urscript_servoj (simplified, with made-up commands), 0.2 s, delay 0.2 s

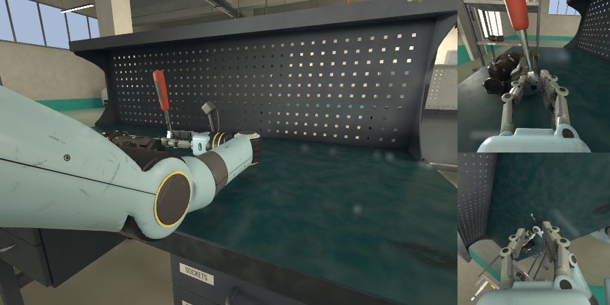R joints 109 -11 30 23 -107 -108, 701 -24 370, 28 40 -87, -69 -55 -47, 34. L joints 59 -1 41 -90 -91 -92, 659 461 75, 0 100 -1, 100 0 -1, 24. Torso joints 274. Head 26 16. Camera 167 41 214, 87 42 -27, 44 -90 0
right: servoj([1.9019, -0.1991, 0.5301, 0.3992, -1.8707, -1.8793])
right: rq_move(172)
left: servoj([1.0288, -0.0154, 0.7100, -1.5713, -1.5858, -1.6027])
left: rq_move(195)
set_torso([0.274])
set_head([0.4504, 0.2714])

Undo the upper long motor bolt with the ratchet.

right: servoj([1.8986, -0.1994, 0.5384, 0.3991, -1.8750, -1.8777])
left: servoj([1.0254, -0.0144, 0.7142, -1.5792, -1.5851, -2.5191])
left: rq_move(209)
